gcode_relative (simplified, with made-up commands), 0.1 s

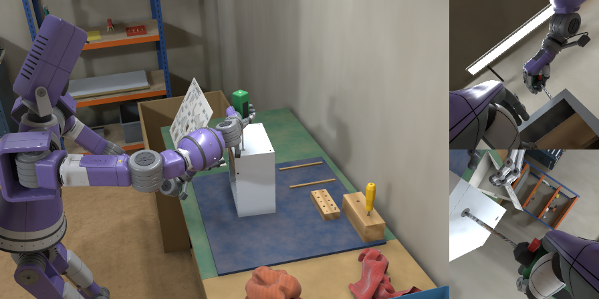R 716 34 1237, 88 47 -7, -47 88 -5, 0, tips 16 43 121, 21 61 121, 4 46 122, -12 55 119. L 602 79 1067, 100 3 0, 0 0 -100, 36, tips 15 -21 124, 21 -72 125, 4 -72 125, -12 -73 122. Base. Camera 343 -1516 1999, 15 86 -49, 98 -20 -6

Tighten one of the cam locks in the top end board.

T1 G91 G1 X0.6 Y0.0 Z-2.8
T2 G91 G1 X0.0 Y0.0 Z0.0 A0.0 B0.0 C0.0 S36.0
